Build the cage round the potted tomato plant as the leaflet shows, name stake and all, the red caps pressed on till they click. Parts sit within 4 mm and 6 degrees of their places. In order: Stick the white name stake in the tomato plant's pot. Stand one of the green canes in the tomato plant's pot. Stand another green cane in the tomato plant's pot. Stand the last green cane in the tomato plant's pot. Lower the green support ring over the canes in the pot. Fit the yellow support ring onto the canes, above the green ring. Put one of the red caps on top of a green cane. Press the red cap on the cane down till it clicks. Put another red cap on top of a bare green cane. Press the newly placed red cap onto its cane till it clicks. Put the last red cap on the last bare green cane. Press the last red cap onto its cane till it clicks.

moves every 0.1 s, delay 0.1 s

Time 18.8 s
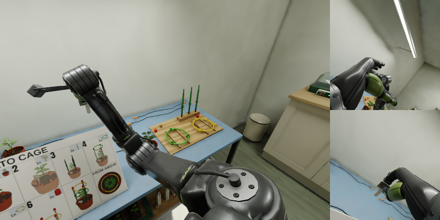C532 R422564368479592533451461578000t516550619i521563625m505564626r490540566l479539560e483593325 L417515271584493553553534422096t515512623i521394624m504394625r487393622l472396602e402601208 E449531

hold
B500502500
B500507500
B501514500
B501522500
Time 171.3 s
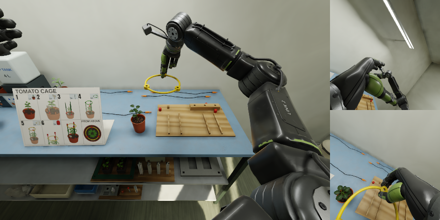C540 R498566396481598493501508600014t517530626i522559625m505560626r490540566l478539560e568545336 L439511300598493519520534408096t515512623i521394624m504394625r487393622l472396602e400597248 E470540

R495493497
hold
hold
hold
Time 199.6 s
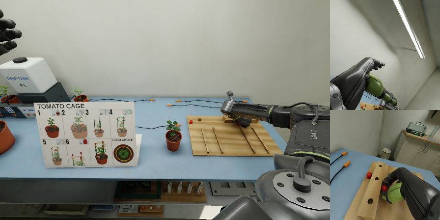C540 R611641393514591539598491484014t515534625i520565626m503563627r490540566l478539560e603566315 L439511301598493519520534408096t515512623i521394624m504394625r487393622l472396602e400597248 E470540

R489470497500494500500i499498500m500497500
R482467496500490500500t500502499i499498500
R475465497501487500500
R470464497501485500500i499498500
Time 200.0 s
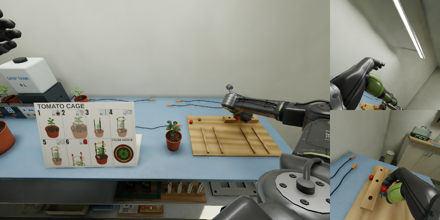C540 R605628392510591540599491495015t514532625i519563626m503562627r490540566l478539560e607561311 L439511301598493519520534408096t515512623i521394624m504394625r487393622l472396602e400597248 E470540

R467466497500484500500
R466468497500483500500
R465470498500484500500
R464470499500484500500
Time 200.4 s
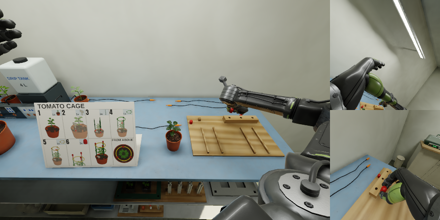C540 R590615391500591541598491519015t514532625i518563627m503561627r490540566l478539560e610558307 L439511301598493519520534408096t515512623i521394624m504394625r487393622l472396602e400597248 E470540

R463472499500483500500
R462474499500483500500
R461475499500484500500
R461476500500484500500
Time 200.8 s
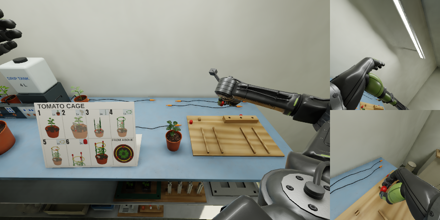C540 R574603391491591540590491542015t514532625i518563627m503561627r490540566l478539560e610557308 L439511301598493519520534408096t515512623i521394624m504394625r487393622l472396602e400597248 E470540

R460477500501484500500
R459477500501484501500
R459479500500484501500e491498512
R458479501500483500500e488498515
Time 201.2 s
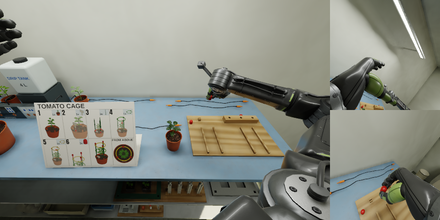C540 R556594392481591537578491562015t514532625i518563627m503561627r490540566l478539560e607557311 L439511301598493519520534408096t515512623i521394624m504394625r487393622l472396602e400597248 E470540

R457479501500483500500e487498515
R458481501500484500500
R458480501501484500500
R457481501500484500500
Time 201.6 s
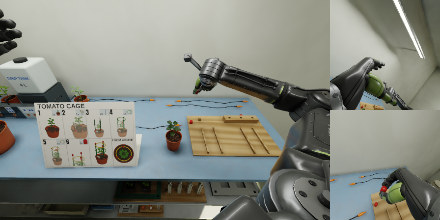C540 R538586392473591531560491579015t514532625i518563627m503561627r490540566l478539560e601556318 L439511301598493519520534408096t515512623i521394624m504394625r487393622l472396602e400597248 E470540

R457482502500484501500
R457482502500483501500
R457481501501484500500
R457481501501484500500e477495516
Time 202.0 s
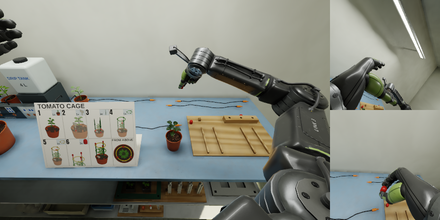C540 R519579393466591523539492592015t514532625i518563627m503561627r490540566l478539560e593556324 L439511301598493519520534408096t515512623i521394624m504394625r487393622l472396602e400597248 E470540

R457482501500484500500e476493515 Le500500499
R457481501500484500500
R457481500501484500500
R458480501501484501500
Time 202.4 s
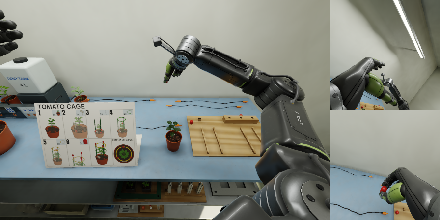C540 R500571394462591514516492598015t514532625i518563627m503561627r490540566l478539560e582554331 L439511301598493519520534408096t515512623i521394624m504394625r487393622l472396602e400597247 E470540

R458480501500484501500
R460481500500484500500
R465483499501486500500
R473485499501489501500
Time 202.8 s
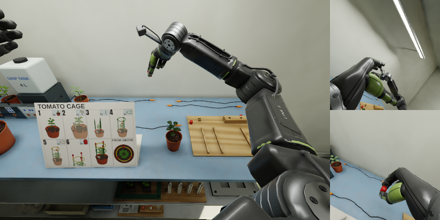C540 R482564394460591504492492599015t514532625i518563627m503561627r490540566l478539560e570551336 L439511300598493519520534408096t515512623i521394624m504394625r487393622l472396602e400597247 E470540

R483490499500493501500
R492494499
Re497496500
R500498499501500500500
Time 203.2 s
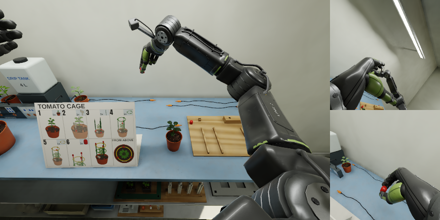C540 R476560394459591501483492598015t514532625i518563627m503561627r490540566l478539560e563550338 L439511300598493519520534408096t515512623i521394624m504394625r487393622l472396602e400597247 E470540

hold
hold
hold
B502504501
B505510502
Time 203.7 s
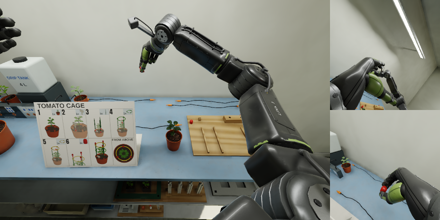C540 R476560395459591501483491598015t514532625i518563627m503561627r490540566l478539560e563548337 L439510300598493519520534408096t515512623i521394624m504394625r487393622l472396602e400596248 E470540

B509517503
B513523505
B517530506
B520536508
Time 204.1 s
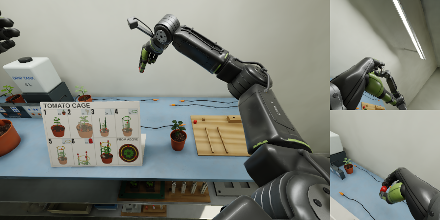C540 R475560395459591501483491598015t514532625i518563627m503561627r490540566l478539560e561548338 L438510300598493519520534408096t515512623i521394624m504394625r487393622l472396602e399596247 E470540

B523541509
B526546510
B528550510
B530554511
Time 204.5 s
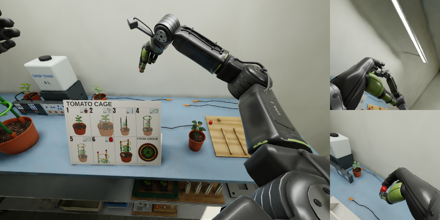C540 R475560395459591501483491598015t514532625i518563627m503561627r490540566l478539560e562548338 L438510300598493519520534408096t515512623i521394624m504394625r487393622l472396602e399596247 E470540

B532558512
B534561513
B534561513
B534562513
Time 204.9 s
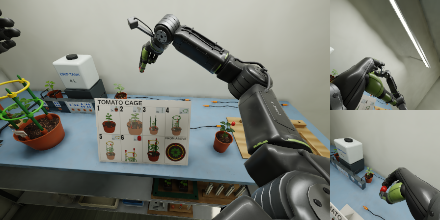C540 R475560395459591501483491598015t514532625i518563627m503561627r490540566l478539560e563548337 L439510300598493519520534408096t515512623i521394624m504394625r487393622l472396602e400596247 E470540

B534563513
B534563513
B534561513
B533558512
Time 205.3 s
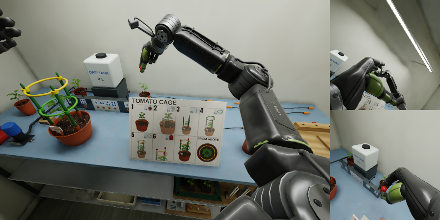C540 R476560394459591501483491598015t514532625i518563627m503561627r490540566l478539560e563548337 L439510300598493519520534408096t515512623i521394624m504394625r487393622l472396602e400596247 E470540

B531556512
R502499499 B529553511
B527549510
B524544509
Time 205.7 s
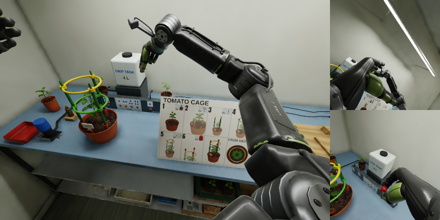C540 R476560394459591501483491598015t514532625i518563627m503561627r490540566l478539560e564548337 L439510300598493519520534408096t515512623i521394624m504394625r487393622l472396602e401596247 E470540

B521538508
B518532507
B515526505
B511520504
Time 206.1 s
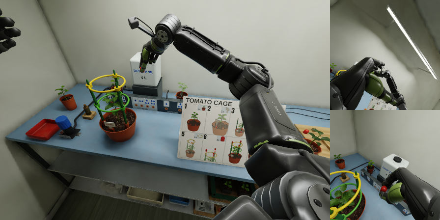C540 R476560394459591502483491598015t514532625i518563627m503561627r490540566l478539560e565548338 L439510300598492519520534408096t515512623i521394624m504394625r487393622l472396602e401596248 E470540

B508513503
B504506501
hold
hold
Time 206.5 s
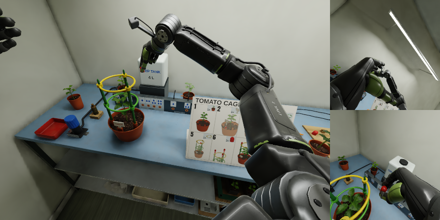C540 R476560394459591502483491598015t514532625i518563627m503561627r490540566l478539560e565548337 L439510300598492519520534408096t515512623i521394624m504394625r487393622l472396602e401596248 E470540

hold
hold
hold
hold
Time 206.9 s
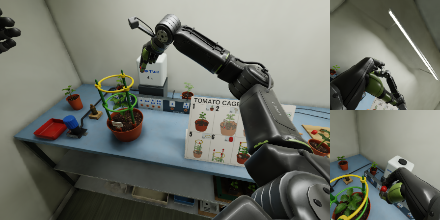C540 R476560395459591502483491598015t514532625i518563627m503561627r490540566l478539560e563548337 L439510300598493519520534408096t515512623i521394624m504394625r487393622l472396602e399596248 E470540

hold
hold
hold
R494496499500498500500
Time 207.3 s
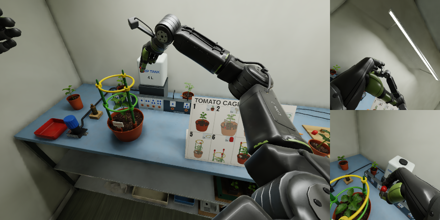C540 R476560394459591501483491598015t514532625i518563627m503561627r490540566l478539560e563548337 L439510300598493519520534408096t515512623i521394624m504394625r487393622l472396602e400596248 E470540

R486492501500495500500
R474486502500490500500
R466483503500486500500
R461486502501484500500
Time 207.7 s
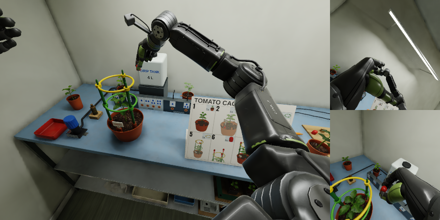C540 R470557395459591498476491597015t514532625i518563627m503561627r490540566l478539560e557547338 L439510300598493519520534408096t515512623i521394624m504394625r487393622l472396602e400596248 E470540

R463490501501485500500
R471496500501488500500
R482501499500492501500
R492502499500496501500
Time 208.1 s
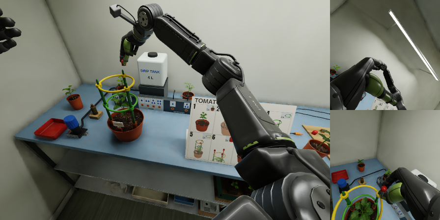C540 R455553396461591489455491589015t514532625i518563627m503561627r490540566l478539560e541544338 L439510300598493519520534408096t515512623i521394624m504394625r487393622l472396602e400596247 E470540

hold
hold
hold
hold
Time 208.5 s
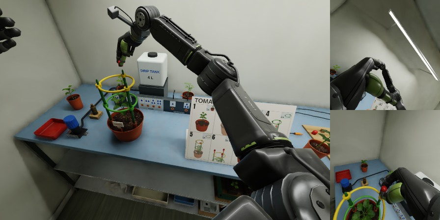C540 R453554396461591488452491587015t514532625i518563627m503561627r490540566l478539560e539544338 L439510300598493519520534408096t515512623i521394624m504394625r487393622l472396602e400596247 E470540

hold
R501499499
R502499499
hold
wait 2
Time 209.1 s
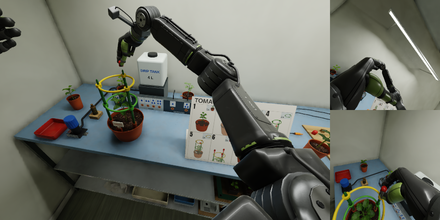C540 R453554396461591488452491587015t514532625i518563627m503561627r490540566l478539560e539544338 L439510300598493519520534408096t515512623i521394624m504394625r487393622l472396602e400596247 E470540

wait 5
R501502498504500500500
R501506497507500500500
R502510497507500500500
R501510497505500500500
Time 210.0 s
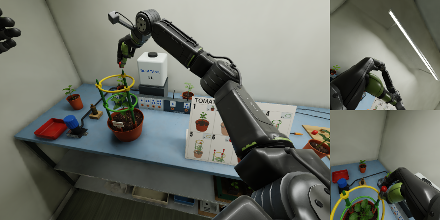C540 R453556396461592494452485586015t514532625i518563627m503561627r490540566l478539560e542546339 L439510300598493519520534408096t515512623i521394624m504394625r487393622l472396602e400596247 E470540

R500510498
R500508498
hold
R501500499
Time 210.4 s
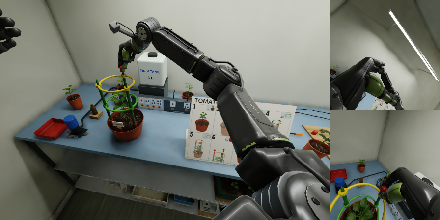C540 R453560396461592497452483586015t514532625i518563627m503561627r490540566l478539560e544549339 L439510300598493519520534408096t515512623i521394624m504394625r487393622l472396602e400596247 E470540

hold
hold
Rt500502500
Rt500501500i500499500m500499500
Rt500499500i500501500m500501500
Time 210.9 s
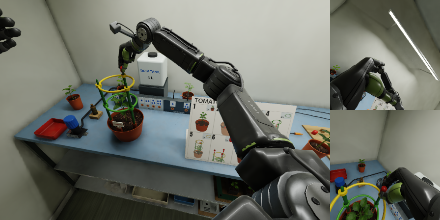C540 R453560396461592496452483586015t514532625i518563627m503561627r490540566l478539560e545549339 L439510300598493519520534408096t515512623i521394624m504394625r487393622l472396602e400596247 E470540

Rt500497500i499504500m500504500
Rt500496500i499505500m499505500
Ri500504500m500505500
Rt501499500i503501500m502502499
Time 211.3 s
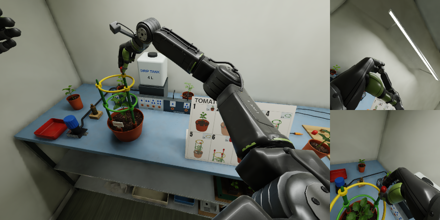C540 R453560396461592496452483586023t514528625i517567627m503565628r490540566l478539560e545549339 L439510300598493519520534408096t515512623i521394624m504394625r487393622l472396602e400596247 E470540

Ri503498499m503500498
Rt501501500i504498499m502499499
Ri503498499m501499499
R500499498501500499500i503499499
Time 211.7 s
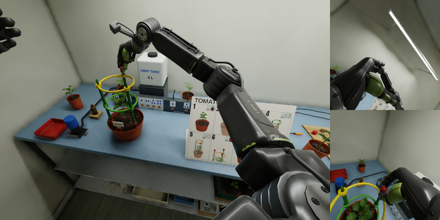C540 R453560396461592496452483586022t515528625i521566626m505566626r490540566l478539560e545549339 L439510300598493519520534408096t515512623i521394624m504394625r487393622l472396602e400596247 E470540

R499498498502501494500
R498497499502501489500i501500500e484484497
R498495499503501485500
R498495498503502482500
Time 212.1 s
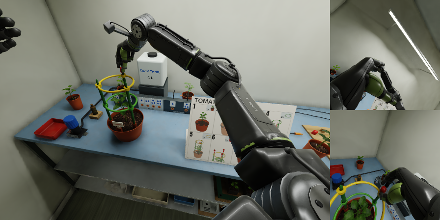C540 R453560396471596499451486586021t515529625i524565625m506565625r490540566l478539560e541546339 L439510300598493519520534408096t515512623i521394624m504394625r487393622l472396602e400596247 E470540

R497496498503502482500
R498496499504502483500
R500497499503501489500
hold
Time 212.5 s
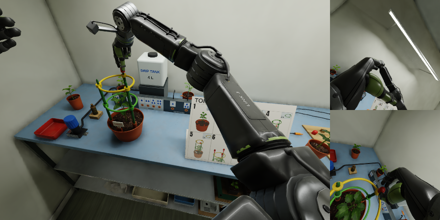C540 R453559396496600504451494587021t515529625i524565625m506565625r490540566l478539560e530538336 L439510300598493519520534408096t515512623i521394624m504394625r487393622l472396602e400596248 E470540

R502499499
hold
hold
hold
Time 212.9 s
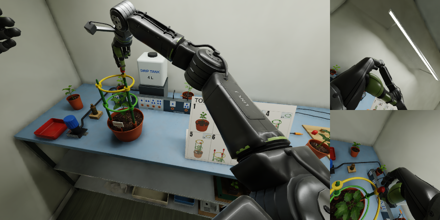C540 R453558396497600505451495587021t515529625i524565625m506565625r490540566l478539560e528537335 L439510300598493519520534408096t515512623i521394624m504394625r487393622l472396602e400596247 E470540

Rt500506500i500495500m501495500
hold
R501500499t500506500i500494500m500495500
Rt500505500i500494500m500494500
Rt500506498i500498499m500497499r500500499
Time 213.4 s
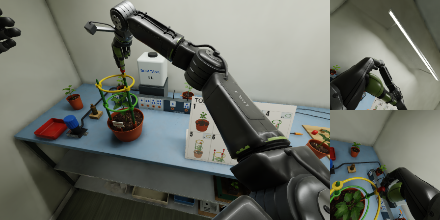C540 R453559397497600505451495587011t515534625i524560626m506561626r490540566l478539560e528537335 L439510300598493519520534408096t515512623i521394624m504394625r487393622l472396602e400596248 E470540

Rt501515495i499495498m500494497r500500497l501500498
Rt502522491i498492496m499492495
Rm499490494r500500497l501500497
Rt502520491i498491496m499489494r500500497
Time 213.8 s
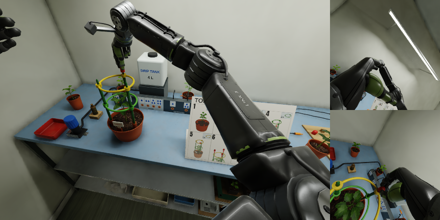C540 R453559397497600505451495587008t515537624i524559625m506561626r490540564l479539558e528537335 L439510300598493519520534408096t515512623i521394624m504394625r487393622l472396602e400596248 E470540

Rt502521492i498489496m499487494r500500497l501500497
Rr500500497
R501501499r500500497l500500498
R501503499l500500498
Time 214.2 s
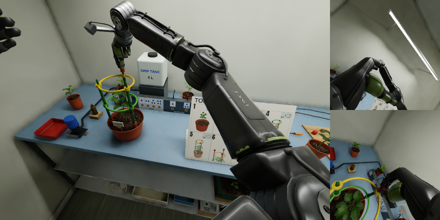C540 R453559397497600505451495587007t515537624i524559625m505560625r490540560l479539555e528537335 L439510300598493519520534408096t515512623i521394624m504394625r487393622l472396602e400596248 E470540

R501506500r500501497l500500498
R501508501499501500500
R501510501m500487494l500501498
R500512501
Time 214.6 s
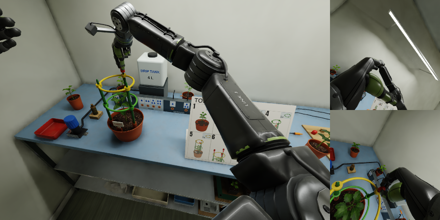C540 R453559397496600505452494587007t515537624i524559625m505560625r491541557l479539553e528538336 L439510301598493519520534408096t515512623i521394624m504394625r487393622l472396602e400596248 E470540

R500514501r499501499l500501499
R501516501t503522491m500488495l500501499
R501517501
R502518502r500502499l500501500
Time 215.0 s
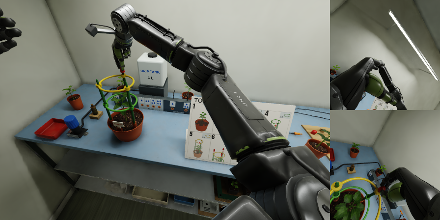C540 R452559398496600506452493587007t515537624i524559625m505561625r490541556l478541551e528538336 L439510301598493519520534408096t515512623i521394624m504394625r487393622l472396602e400596249 E470540

hold
hold
R501514500
R501509499
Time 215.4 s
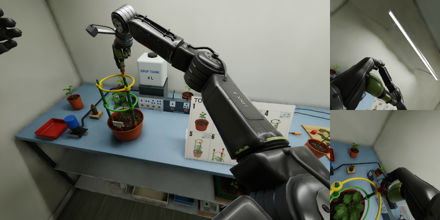C540 R453560398495600506452493587007t515537624i524559625m505561625r490543556l478542551e528538337 L439510301598493519520534408096t515512623i521394624m504394625r487393622l472396602e400596249 E470540

R501505499
R502501498
R502499497
R502498497
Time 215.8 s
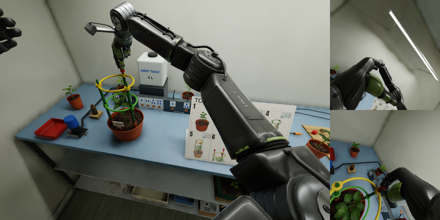C540 R453559397497600504452495587007t515538624i524559625m506561626r490543556l478542551e528538335 L439510301598493519520534408096t515512623i521394624m504394625r487393622l472396602e400596248 E470540

R502496498
R502495498
hold
hold
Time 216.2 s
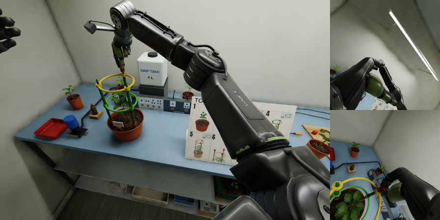C540 R453558397497600504452495587007t515537624i524559625m506561626r490543556l478542551e528537335 L439510300598493519520534408096t515512623i521394624m504394625r487393622l472396602e400596247 E470540

hold
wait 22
R501500498
R501501498
R501501499
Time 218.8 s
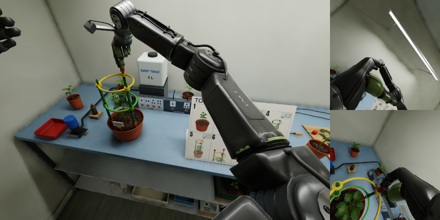C540 R453558396497600504452495587007t514537624i524558625m506561626r490543556l478542551e528537335 L439510300598493519520534408096t515512623i521394624m504394625r487393622l472396602e400596248 E470540

R501500499
hold
hold
hold
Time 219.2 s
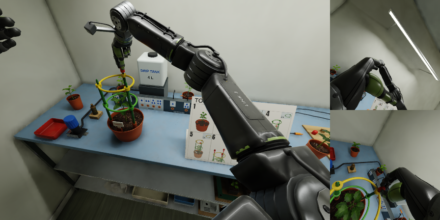C540 R453559396497600504452495587007t514537624i524558625m506561626r490543556l478542551e528537335 L439510300598493519520534408096t515512623i521394624m504394625r487393622l472396602e400596248 E470540

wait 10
Rt502516494i499493498m500490496
Rt501506498i500498499m500497498
Rt500499500i500501500m500501500
Rt500497500i499503500m500503500
Rt500495500i499505500m500505500
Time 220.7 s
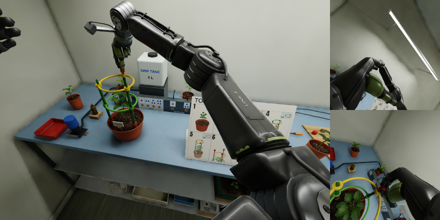C540 R453559396497600504452495587010t514536624i524560625m506562626r490543556l478542551e528537335 L439510300598493519520534408096t515512623i521394624m504394625r487393622l472396602e400596248 E470540

Rt501490500i500508500m500508500r500498504l501498502
Rt501492500i500506500m500505499l501498505
Ri500503500m500501499r500498507l501498505
Rr500500504l500499502
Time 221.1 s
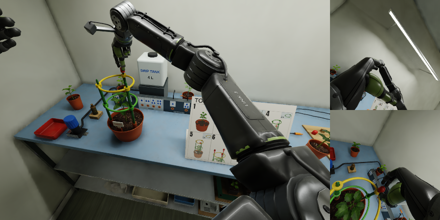C540 R453559396497600504452495587026t515527624i524568625m506569625r490541559l479540554e528537335 L439510300598493519520534408096t515512623i521394624m504394625r487393622l472396602e400596248 E470540

Rr500500502l500500502
Rr500500502l500500502
R501496499
R501492498r500500502l500500502
R502484498m501500500r500500502
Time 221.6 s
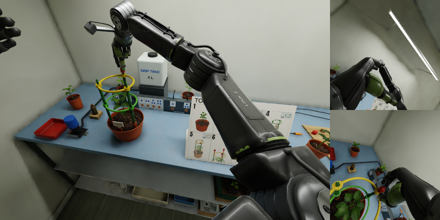C540 R453558397497600504452495587026t515526624i524568625m506568625r490541564l478539558e528537335 L439510300598493519520534408096t515512623i521394624m504394625r487393622l472396602e400596248 E470540

R505478497
R512474497500503500500l501500501
R520476496500507499500
R530485497500510498500e520490500
